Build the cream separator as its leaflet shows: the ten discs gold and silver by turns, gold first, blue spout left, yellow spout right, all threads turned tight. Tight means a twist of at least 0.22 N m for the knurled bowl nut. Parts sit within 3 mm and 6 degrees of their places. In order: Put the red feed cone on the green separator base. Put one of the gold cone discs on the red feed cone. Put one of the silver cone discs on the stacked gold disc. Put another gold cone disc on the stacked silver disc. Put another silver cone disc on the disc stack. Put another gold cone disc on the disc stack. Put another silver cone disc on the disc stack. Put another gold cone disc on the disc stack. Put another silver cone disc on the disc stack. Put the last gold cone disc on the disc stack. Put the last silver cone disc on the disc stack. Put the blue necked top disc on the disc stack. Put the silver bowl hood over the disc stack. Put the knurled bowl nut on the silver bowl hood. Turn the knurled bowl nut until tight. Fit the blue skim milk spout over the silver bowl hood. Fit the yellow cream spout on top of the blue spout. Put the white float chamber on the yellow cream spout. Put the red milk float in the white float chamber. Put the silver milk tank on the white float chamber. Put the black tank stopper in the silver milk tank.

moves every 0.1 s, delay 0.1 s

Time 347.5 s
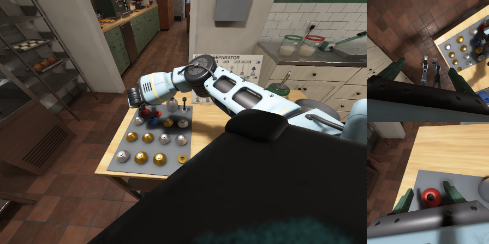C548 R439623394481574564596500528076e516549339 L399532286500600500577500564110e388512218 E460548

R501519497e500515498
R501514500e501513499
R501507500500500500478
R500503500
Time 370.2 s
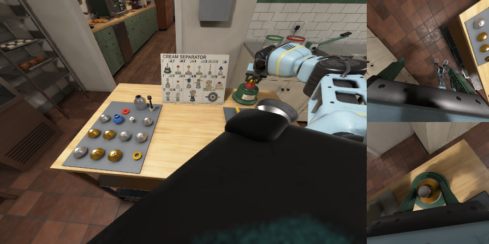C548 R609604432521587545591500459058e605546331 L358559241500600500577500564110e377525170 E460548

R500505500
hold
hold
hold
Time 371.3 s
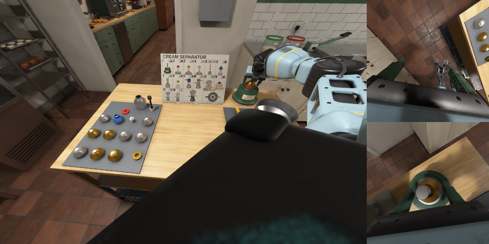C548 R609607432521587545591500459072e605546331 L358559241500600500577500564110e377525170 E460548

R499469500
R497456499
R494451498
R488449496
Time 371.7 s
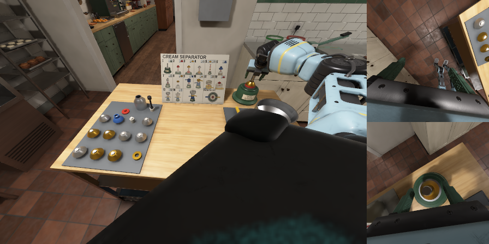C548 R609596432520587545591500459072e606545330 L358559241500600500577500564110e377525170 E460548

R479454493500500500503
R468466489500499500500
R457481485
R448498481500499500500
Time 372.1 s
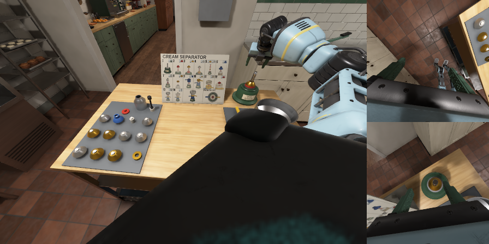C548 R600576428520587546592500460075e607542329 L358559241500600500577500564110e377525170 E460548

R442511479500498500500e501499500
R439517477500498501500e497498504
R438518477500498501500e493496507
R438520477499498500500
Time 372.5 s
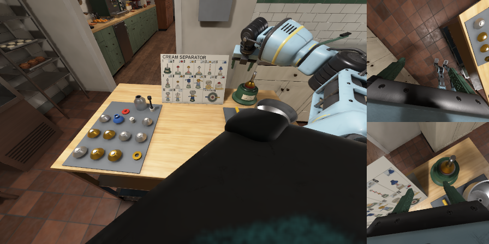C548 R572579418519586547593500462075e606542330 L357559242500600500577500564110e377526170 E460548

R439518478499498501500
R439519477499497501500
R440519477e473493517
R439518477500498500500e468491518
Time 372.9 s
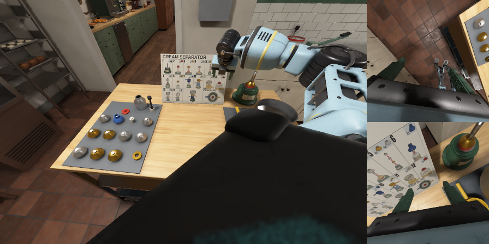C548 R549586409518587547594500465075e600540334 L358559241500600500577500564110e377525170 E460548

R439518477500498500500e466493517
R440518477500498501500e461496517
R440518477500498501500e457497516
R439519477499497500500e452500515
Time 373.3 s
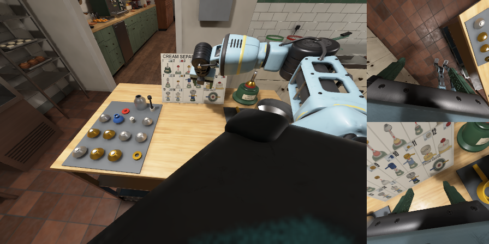C548 R523594399517586548594500467075e585537342 L358559241500600500577500564110e377525170 E460548

R439518477e450500512
R439517478500498501500e447502509
R440518477500498501500e446506506
R440519477500498500500e444508502
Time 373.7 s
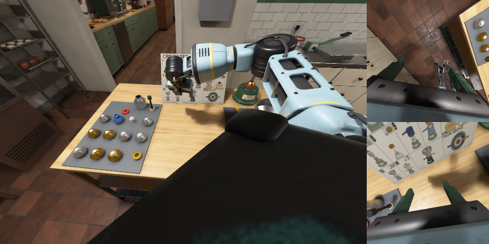C548 R497602389515587548595500470075e562537347 L358559241500600500577500564110e377525170 E460548

R440518478500498500500e443509497
R439517478500498501500e442510493
R440519477500498500500
R445520478500497500500
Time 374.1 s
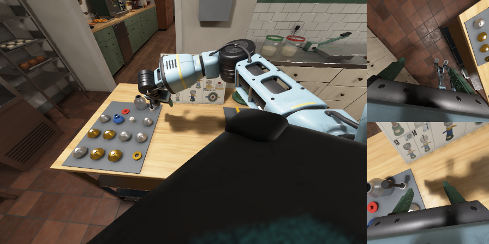C548 R471610379514587548596500472075e537541346 L358559241500600500577500564110e377525170 E460548

R451517481
R465518487
R478517492501499500500
R490512497
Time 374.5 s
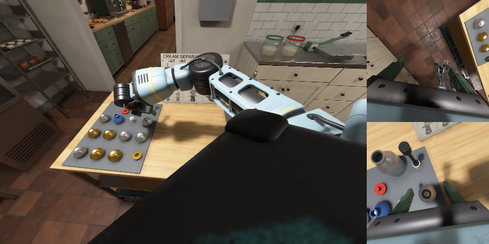C548 R450618371513587548597499474075e517548340 L358558241500600500577500564110e377525170 E460548

R498507499
hold
hold
hold
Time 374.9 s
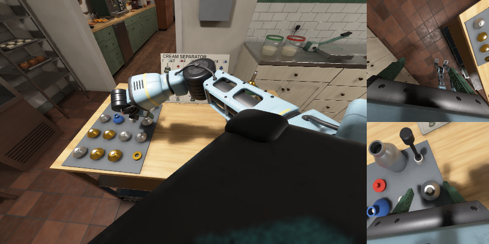C548 R448621370513587548597500475075e514550338 L358558241500600500577500564110e377525169 E460548

hold
hold
R500510500
R500519500
R501521499
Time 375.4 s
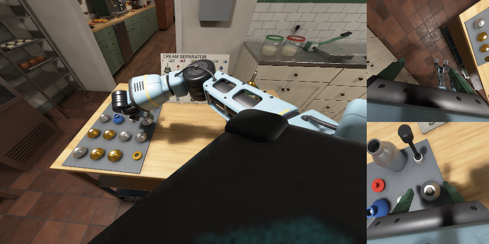C548 R448625370513587548597500475075e513552338 L358558241500600500577500564110e377525169 E460548

R500517499
R500512499
R500506500500500500479
hold
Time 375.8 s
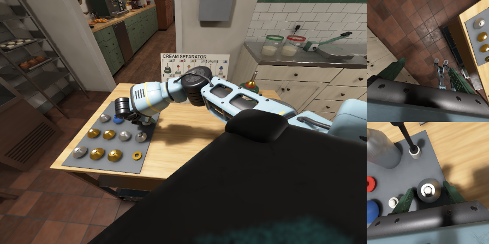C548 R448630369513587549597500475075e513555337 L358558241500600500577500564110e377525169 E460548

hold
hold
hold
hold
R500488500500500500495
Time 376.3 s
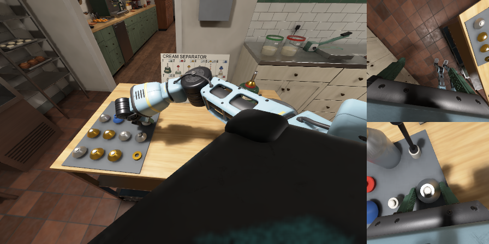C548 R448631369513587548597500475059e513556337 L358558241500600500577500564110e377525169 E460548

R501476501
R507472503
R516475506e518480510
R532476512500501500500
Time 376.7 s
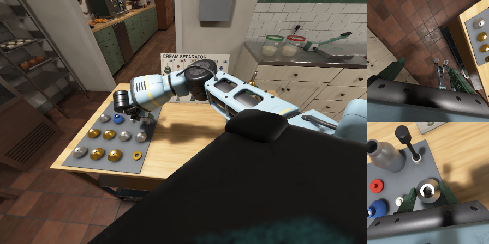C548 R450622370513587549597500475059e515551339 L358558241500600500577500564110e377525170 E460548

R547477518499502500500
R557480522499502500500
R559482523500502500500
R560484522500502500500
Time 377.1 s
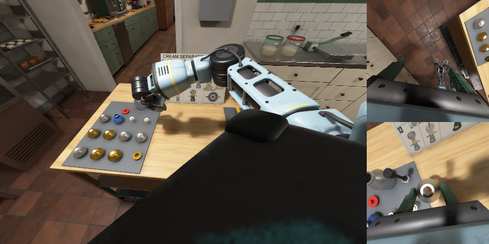C548 R474611380513587548596500473059e540542347 L358558241500600500577500564110e377525169 E460548

R559484522500502499500e556487503
R560483523500502499500
R559483523500503500500
R560485523
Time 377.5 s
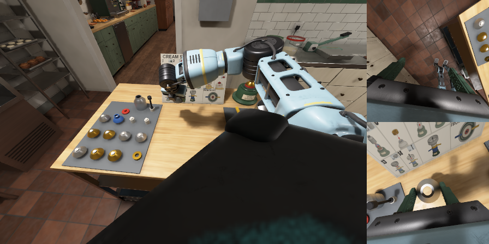C548 R496605389515586548596500471059e559538348 L358559241500600500577500564110e377525170 E460548

R559483523500502500500
R559483522500502499500e545496487
R559483522500502499500
R559483523500502500500
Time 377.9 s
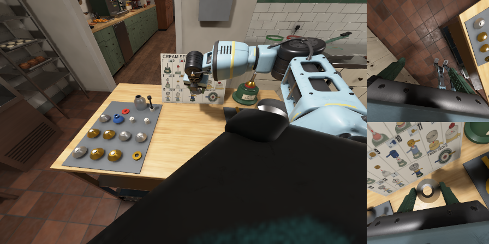C548 R522598398516587547595500468059e581537343 L358559241500600500577500564110e377525170 E460548

R560484523500502500500
R560484523500502499500
R560484523500503499500
R559483523
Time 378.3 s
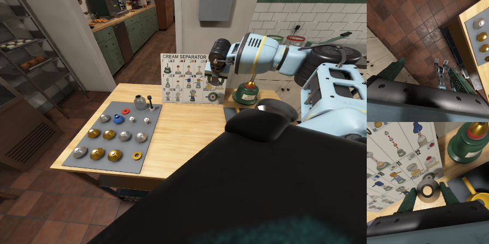C548 R548591408517587547594500465059e598540335 L358559241500600500577500564110e377525170 E460548

R559483522500502500500
R560483523500502500500
R560483523500502499500
R559484522501502499500
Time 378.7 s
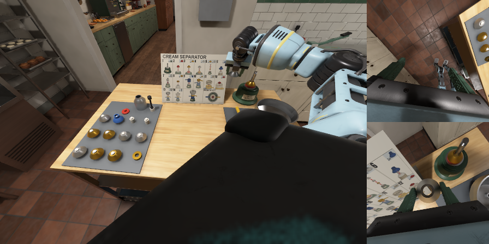C548 R574583418518587546593500463059e606542329 L358559241500600500577500564110e377525170 E460548

R559484522501502499500
R557488522500502499500
R553494521500502500500
R541506516501502500500
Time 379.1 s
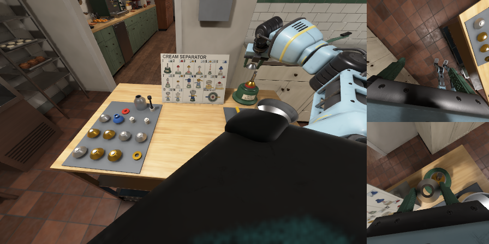C548 R599578428520587545592500460059e607542328 L358559241500600500577500564110e377525170 E460548

R527516510501501499500e497499503
R513522505e499501501
R503522502e501503500
R500518500e501504500
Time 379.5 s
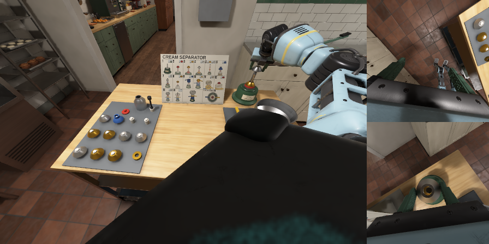C548 R609586432521587545591500459059e605542330 L357559242500600500577500564110e377525170 E460548

R499508500e501502500
R500503500e501499500
hold
hold
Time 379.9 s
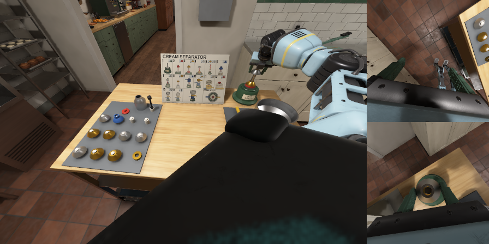C548 R609588432521587546591500459059e606543330 L358559241500600500577500564110e377525170 E460548

hold
hold
R500508500
R500518500
R500526500
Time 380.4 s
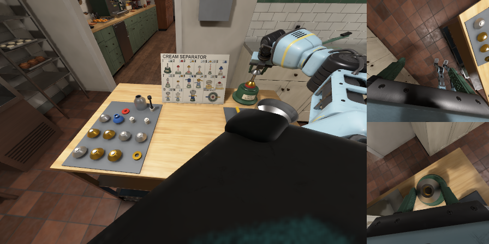C548 R609590432521587546591500459059e606543330 L358559241500600500577500564110e377525170 E460548

R500530500
R500528500
R500523500
R499514499
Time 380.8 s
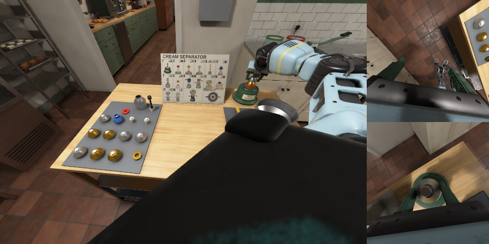C548 R609602432521587545591500459059e605545330 L358559241500600500577500564110e377525169 E460548

R500508499
R500503500
hold
hold
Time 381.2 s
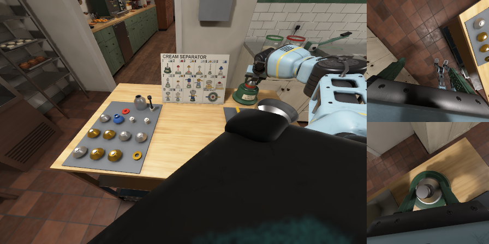C548 R609606432521587545591500459059e605546331 L358559241500600500577500564110e377525170 E460548

hold
R500500500500500500514
hold
hold
hold
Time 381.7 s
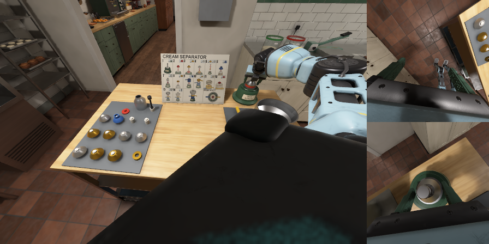C548 R609606432521587545591500459073e605546331 L358559241500600500577500564110e377525170 E460548

hold
hold
R500487500
R497475499
R487473493500498500500
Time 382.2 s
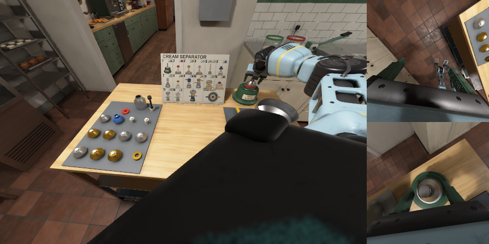C548 R609602432521587546591500459073e605545330 L358559241500600500577500564110e377525169 E460548

R475478487500497500500
R460487479500495500500
R447496473500493500500
R441502470500493500500
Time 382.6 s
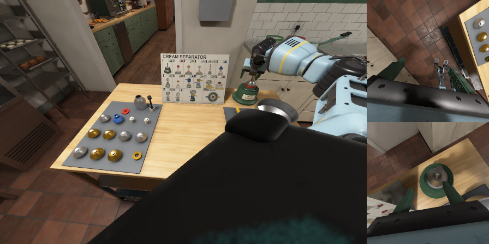C548 R596594424518586547594500465073e610545326 L358559241500600500577500564110e377525170 E460548

R440506469499493501500
R440507468499492501500
R440508468499492500500
R440508468500492500500
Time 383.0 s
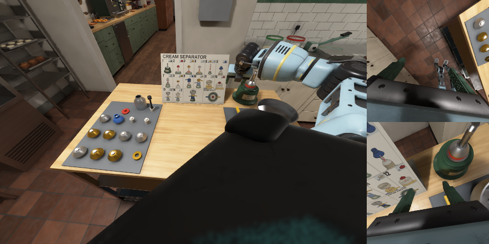C548 R567597409512586549597500477073e612546324 L358559241500600500577500564110e377525170 E460548

R440507469500492501500
R440507468499492501500e485492515
R441507467499492500500e478490518
R441506468500492500500e475490519
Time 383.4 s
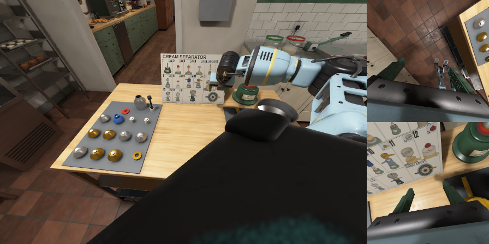C548 R544599397507586550599500487073e607545328 L358559241500600500577500564110e377525170 E460548

R442508467499492501500
R441506466499492501500
R442506466499492500500
R443507465500492500500e456492520
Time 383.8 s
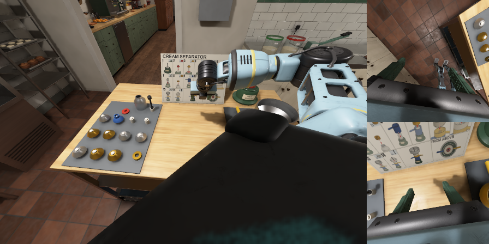C548 R519602382501587550600500498073e595541337 L358558241500600500577500564110e377525169 E460548

R443506465500492501500e452492518
R443506465500492501500e450493515
R444506465499492500500e445496512
R443505464499493500500e442497509
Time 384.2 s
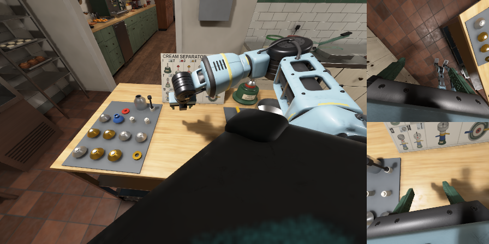C548 R491605365494586550599500512073e568538347 L357559242500600500577500564110e377525170 E460548

R444509463499493500500e442502506
R443506463500492501500e442502501
R444505463500492501500e442502496
R445506463500492500500e442504492
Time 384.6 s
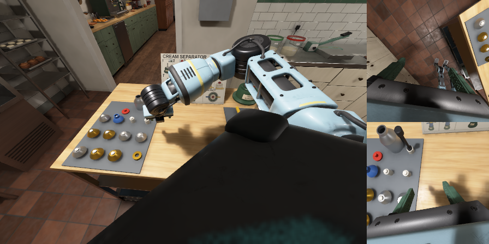C548 R470607351490587549598500521073e549537348 L358559241500600500577500564110e377525170 E460548

R445506463500492500500e443506488
R444506462500492500500e444507483
R445505463500492501500e447507479
R445506463500492501500e449508475
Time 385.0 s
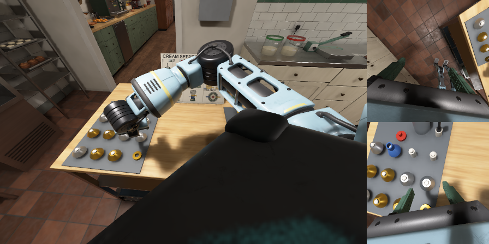C548 R445610335485587547595499532073e524540342 L358559241500600500577500564110e377525170 E460548

R447510464500493501500e452511473
R455511469500494501500
R465515476500495500500
R479517487
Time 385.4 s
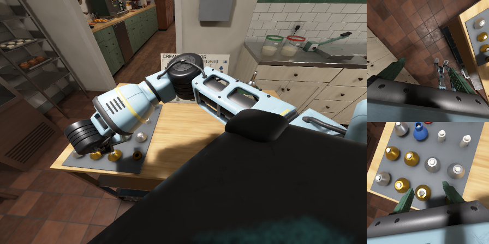C548 R425614320480587545591500541073e503544331 L358559241500600500577500564110e377525170 E460548

R491519494500498501500
R498514499
R500508501
hold
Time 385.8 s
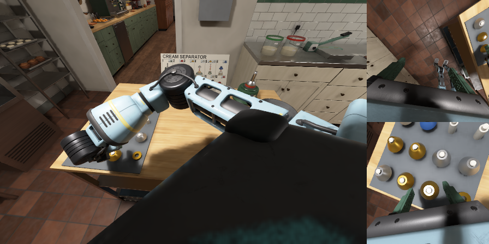C548 R420621317478587545590500543073e498549327 L358559241500600500577500564110e377525169 E460548

hold
hold
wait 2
R500509499
R500519499
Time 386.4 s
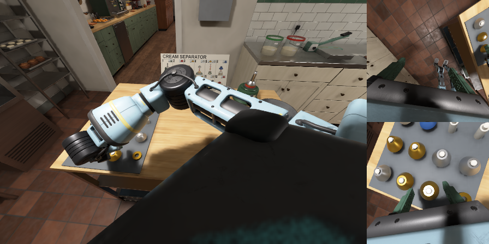C548 R420621317478587545590500543073e498550327 L358559241500600500577500564110e377525169 E460548

R500522499
R499517499
R500512499
R500506500500500500482
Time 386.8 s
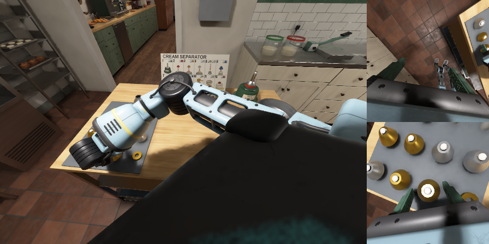C548 R420630317478587545590500543073e497555325 L358559241500600500577500564110e377525169 E460548

R500502500
hold
hold
hold
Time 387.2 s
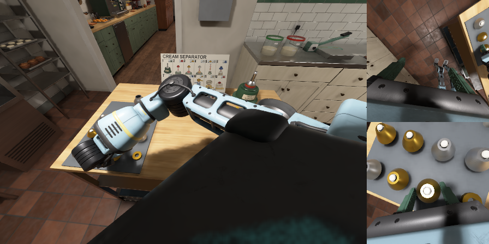C548 R420631317478587545590501543059e497556325 L358559241500600500577500564110e377525170 E460548

R500501500500500500494
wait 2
R500488500
R501476501e501482503
R505472504
R514476509500502500500
